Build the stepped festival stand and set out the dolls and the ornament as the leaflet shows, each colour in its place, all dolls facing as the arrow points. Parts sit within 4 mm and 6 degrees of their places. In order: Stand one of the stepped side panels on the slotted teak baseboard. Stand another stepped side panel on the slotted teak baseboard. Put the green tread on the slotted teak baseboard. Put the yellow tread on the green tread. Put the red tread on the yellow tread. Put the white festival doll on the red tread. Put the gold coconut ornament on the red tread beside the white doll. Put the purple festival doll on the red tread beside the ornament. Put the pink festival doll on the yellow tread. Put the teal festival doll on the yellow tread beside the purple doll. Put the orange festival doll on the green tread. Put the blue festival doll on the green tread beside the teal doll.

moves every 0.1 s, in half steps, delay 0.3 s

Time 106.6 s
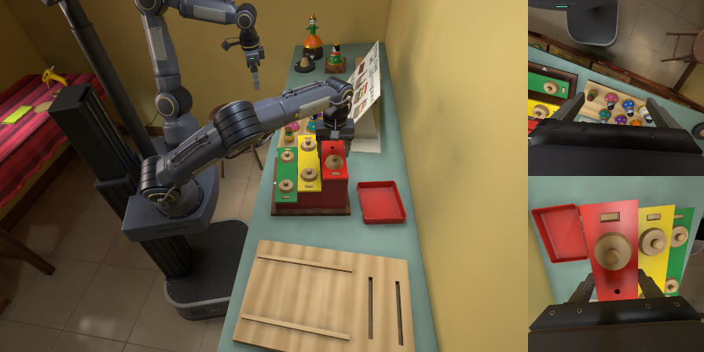C547 R538676430500600500400500507073e477602383 L476652518500600500488500599110e400573524

hold
R497486499 L503504510499504498460
R498464501 L515516527501510496460
R496450495 L527526546501518491460
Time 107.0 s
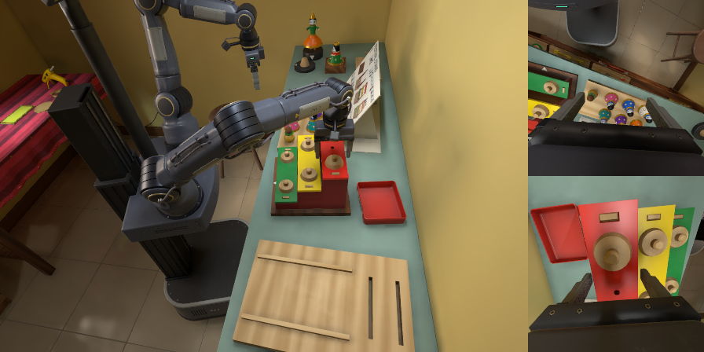C547 R538676430500600500400500507086e477602383 L476652518500600500488500599110e400573524

R494450483e490490489 L536534560501524485500
R491460461500502500500 L544540570500528479500
R483480436500504500500 L546542571499530477460
R477492415500506500500 L548542571498530475462
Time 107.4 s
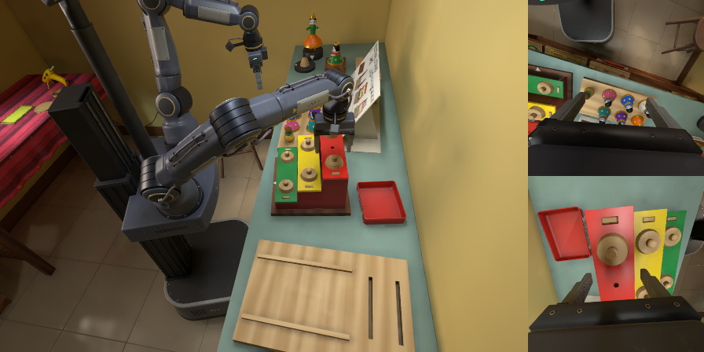C547 R537666428500600500400500507086e474600382 L483658529508600499503501600088e404573524

R473496404500508500500 L546540571496528476500
R470498396500508500500 L547542573495530478500
R470500396500508500500 L549542572495530478500
R469502399501508502500 L548542571493530477500
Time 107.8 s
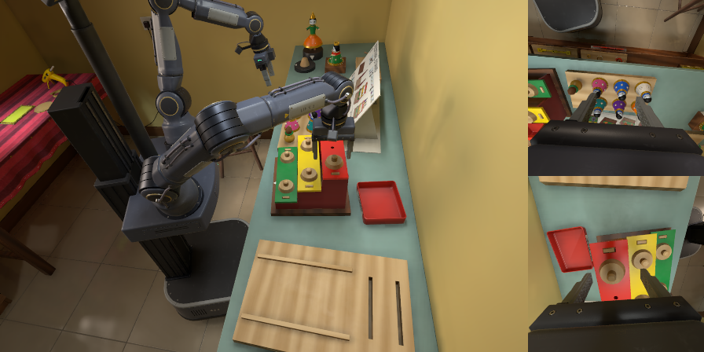C547 R533665409501600500401501512086e466595372 L493668545523597493525501597062e412575526

R467502399501506502500 L545542567493528477500
R469502397498506501500 L544542564491528480500
R469500397498508501500 L541540554492526482500
R467502399500508500500 L535540537493518485500
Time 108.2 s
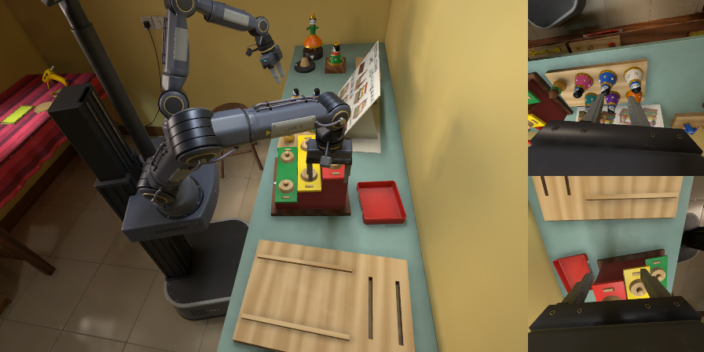C547 R526665387500600501402500517086e455590362 L504678560535592482546500589042e424582534

R468502401500508500500 L528540514495508491500
R471502411500506500500 L518530498
R477502428500504500500e479500480 L507514496499500498500
R485500452
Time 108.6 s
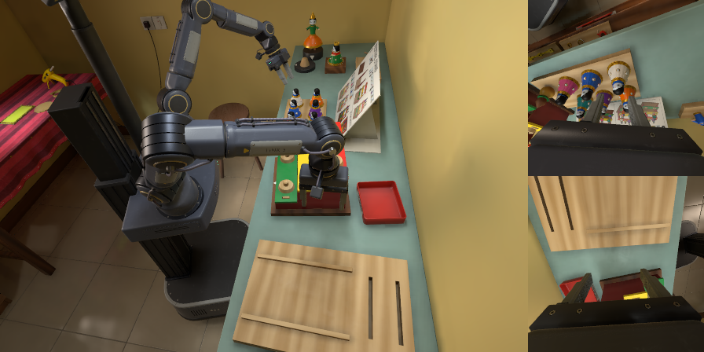C547 R521666368500600500403500523086e446587356 L510686566539588473556500583042e432592544

R491500480500502500500
hold
hold
hold
